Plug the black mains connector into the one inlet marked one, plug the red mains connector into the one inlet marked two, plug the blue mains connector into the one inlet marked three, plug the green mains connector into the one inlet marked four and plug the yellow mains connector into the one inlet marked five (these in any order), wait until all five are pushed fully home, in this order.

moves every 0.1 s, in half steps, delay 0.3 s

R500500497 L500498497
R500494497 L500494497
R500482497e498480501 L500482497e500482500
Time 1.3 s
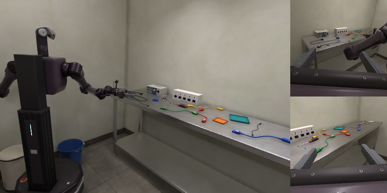C515 R483578577600507500500498400110e364584633 L295545649599507515514503401110e202591590

R499466498e496462501 L499466498e500464497
R497454497e497454503 L497452497e500454503
R499446496e501454504 L499446496e498454510
R500448497e501456504 L500450497e498454510
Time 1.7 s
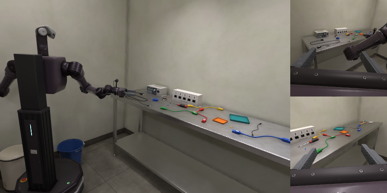C515 R483574577600507500500498400110e364581633 L296541649599507515514503401110e202587590

R500460500e498458501 L500460500e498460501
R500462500e497460500 L499462498e500460500
R500462497e497460500 L500460497e500460500
R500466497e497460500 L500464497e502462496
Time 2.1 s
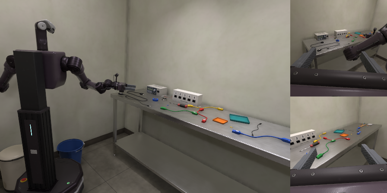C515 R483563577600507500500498400110e364571634 L295530649599507514514503401110e202578591

R500478497e494466499 L500478497e502470490
hold
hold
R499500498
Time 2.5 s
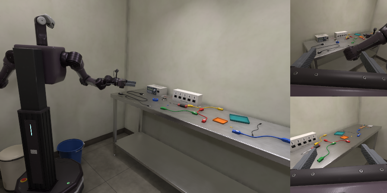C515 R483556577600507500500498400110e364563633 L296523649599507515514503401110e202570590

hold
hold
L499498496 B501499499
B502495496
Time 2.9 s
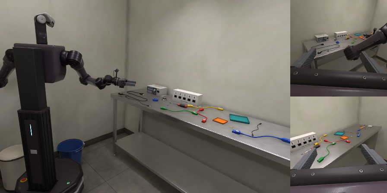C515 R483556577600507500500498400110e364563633 L296523649599507514514503401110e202570590

B505490491
B508484486
B510478481
B512473477
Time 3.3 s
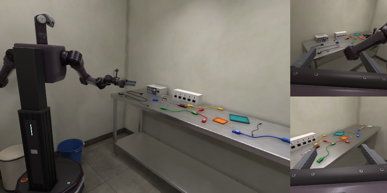C515 R484556575600507499499498400110e367563633 L298523649599507513513503401110e205570592

B515468472
B517463468
B519458463
B521454460
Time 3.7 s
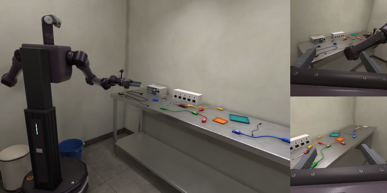C515 R497556568599507492492498400110e383563634 L316523655600507506506503400110e219570604

B522450456
B523446453
B525443451
B526441449
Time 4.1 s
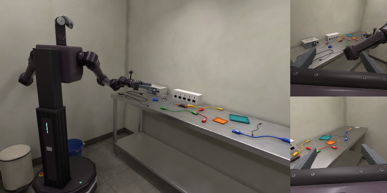C515 R517556553598507480480498402110e412563632 L348523662600507494494503400110e245570623

B527438446
B528436444
B528435444
B528434443
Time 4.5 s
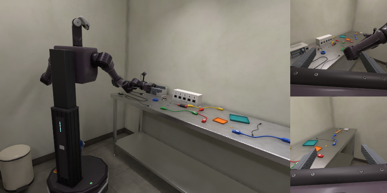C515 R540556530593507465465498406110e449563625 L390523664597507478478503402110e283570642

B528433442
B529433442
B528434443
B528436444
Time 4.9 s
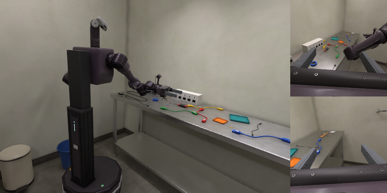C515 R561556500586507449449498414110e488563610 L437523658592507462461503408110e327570656

B527437446
B526439448
B525442450
B524446452
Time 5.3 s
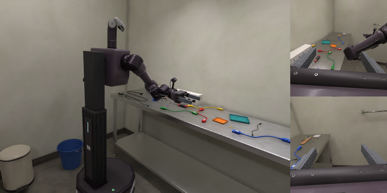C515 R577556468576507435435498424110e524563589 L482523645584507446446503416110e373570662

B523449455
B521452459
B520456462
B518462466
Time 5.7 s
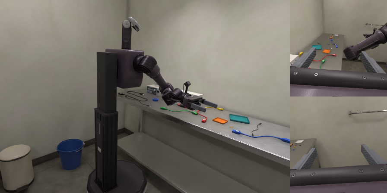C515 R585556439565507425424498434110e550563566 L518523628575507435434503425110e412570660

B515467470
B513471475
B511476480
B509482484
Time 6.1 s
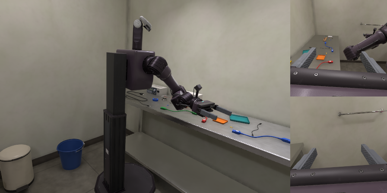C515 R589557417557507418418498443110e567563547 L542523612568507427427503432110e440570656

B506488489
B503494494
hold
hold
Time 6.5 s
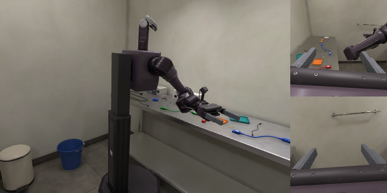C515 R590557406553507415415498447110e575563538 L553523603564507424423503436110e453570653

hold
hold
hold
hold
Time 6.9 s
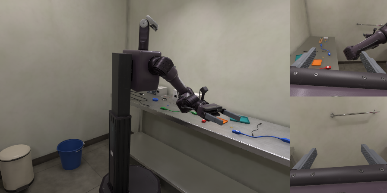C515 R589556406552507415415498447110e575563537 L552523604564507423423503436110e454570652

hold
hold
L508514501503500503497
L523530502508500506488
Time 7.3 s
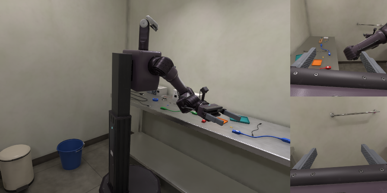C515 R589556406552507415415498447110e575563537 L553523603564507423423503436110e454570653

L541552505515500511500
L556572508518500516478
L569590511522500521500e555474535
L576602510526500522489e573478528
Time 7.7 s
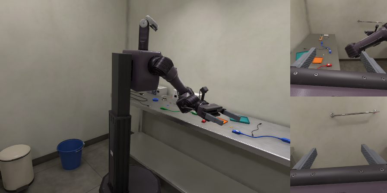C515 R589556406552507415415498447110e575563537 L558530604563515424423503437099e456567656

L579604510528500524500e579474526
L579604510528498524489e577466524
L577604511526498522500e582466518
L577604514528498524488e589466510
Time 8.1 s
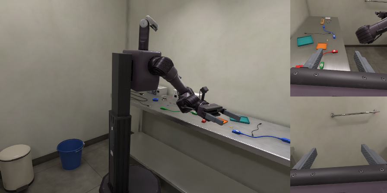C515 R589556406552507415415498447110e575563537 L575551606558538428422502437077e470561663

L576606510530500524500e598472496
L573608507530500524500e600480479
L566608495524498519500
L557606481516498513500
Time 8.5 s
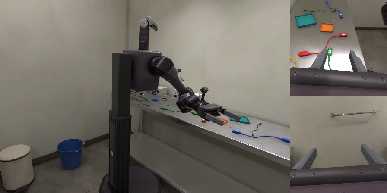C515 R589556406552507415415498447110e575563537 L592575609550561439422501438054e489554665

L541596474509500508500
L528580471507500505497
L515556477
L506532485503498500497
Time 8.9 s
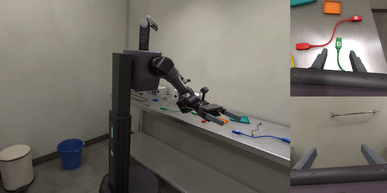C515 R589556406552507415415498447110e575563537 L605598606542574447422499438054e504555657

L501512494
hold
L499500498
hold
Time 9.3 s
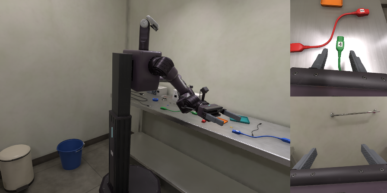C515 R589556406552507415415498447110e575563537 L608607603541576449422500437051e507557654

L497498500
hold
hold
hold
hold
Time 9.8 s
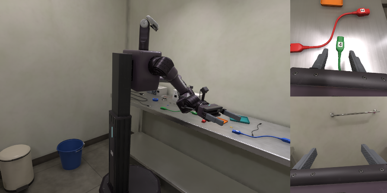C515 R589556406552507415415498447110e575563537 L608607603541576449422500437051e507557654

hold
L496498501
L496496501
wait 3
L503510487500500500495
L508522478500500500491
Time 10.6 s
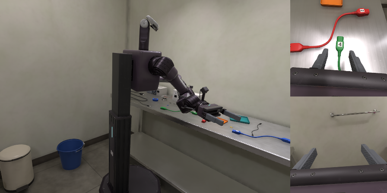C515 R589556406552507415415498447110e575563537 L608606603541576449422500437051e507557654

L510526474500498500500
L511526478
L509526482
L508524488
L507522489
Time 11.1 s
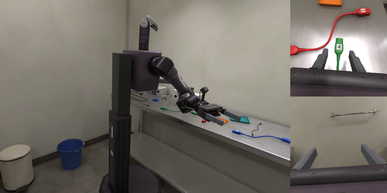C515 R589556406552507415415498447110e575563537 L610611598541576450423500436042e509559650

L504518492
L502508496
hold
L498498501
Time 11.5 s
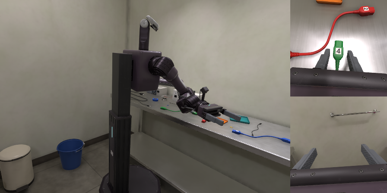C515 R589556406552507415415498447110e575563537 L612617595541576450423500436042e511560648

L496498501500500500460
L496498501500500500460
L498498501500500500460
L498498501500500500462
L497498500
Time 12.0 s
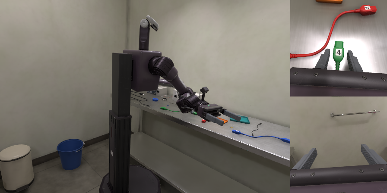C515 R589556406552507415415498447110e575563537 L612618595541576450423500436042e511560647

hold
L497496500
L497478500
L498460501
L497458503e503494503
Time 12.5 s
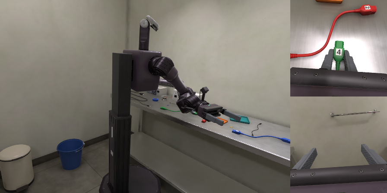C515 R589556406552507415415498447110e575563537 L613618595541576450423500436025e512560647

L496466501
L496480498
hold
L497498500
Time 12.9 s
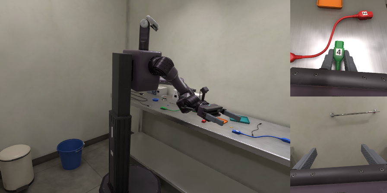C515 R589556406552507415415498447110e575563537 L613611595541576450423500436025e512558649

hold
L496494501
L494478502
L492456506
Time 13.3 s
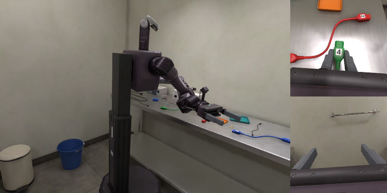C515 R589556406552507415415498447110e575563537 L613609595541576450423500436025e512558649

L491430510
L487414513500498500500
L487416513500486500500
L489426512498472501500
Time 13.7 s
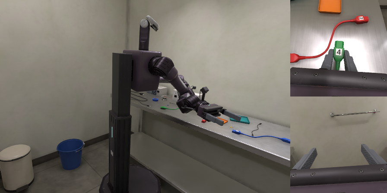C515 R589556406552507415415498447110e575563537 L612602596541576450423500436025e512555651

L491432510498466501500
L492432509498464501500
L492432512500464500500e504476515
L492434512500464500500e506456523
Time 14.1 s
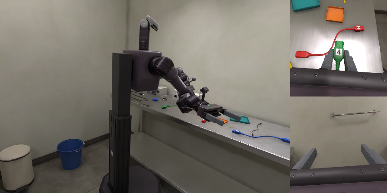C515 R589556406552507415415498447110e575563537 L610585598548576456433499426025e510552655

L489438515498464501500e509442526
L488442517498464501500e509436526
L485450520498464501500e509440521
L485454526498464501500e508444516
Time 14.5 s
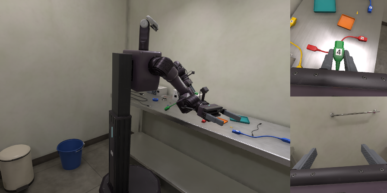C515 R589556406552507415415498447110e575563537 L609571601558576470456499410025e511544660

L482460531501464502500e509444514
L479466538501464502500e508442509
L476474543504464502500e505442509
L474480547504464502500e500442510
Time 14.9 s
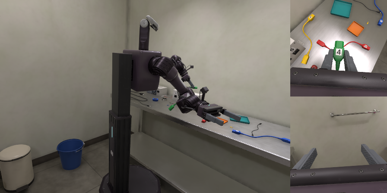C515 R589556406552507415415498447110e575563537 L606560606564576487482498402025e513531664

L474490553504464502500e495436509
L474498556504464502500e489426509
L475506555504464502500e493430504
L478516552503464500500e497438497
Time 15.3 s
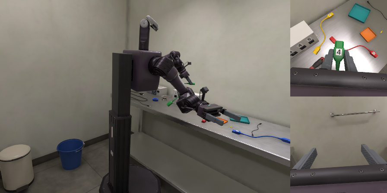C515 R589556406552507415415498447110e575563537 L601555616564576506509501400025e512518666

L485532551503464500500e502454493
L492546550503466500500e507464489
L503568547500472500500e511478488
L512584542497476500500e515490487
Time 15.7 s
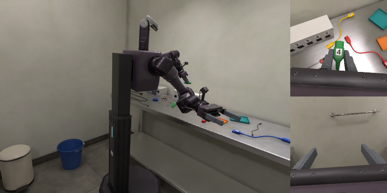C515 R589556406552507415415498447110e575563537 L597558628560576526536504407025e511504666

L517594536496480498500e523512486
L521596529497482497500
L523598525497482497500
L522594523497484497500
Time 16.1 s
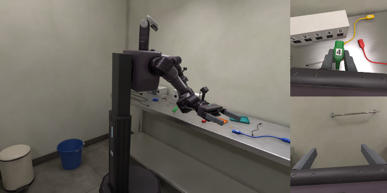C515 R589556406552507415415498447110e575563537 L599574638553576538555504416025e515502663

L518580519497486497500e521556488
L516560516496488498500e514548489
L511540514497492500500
L509524511
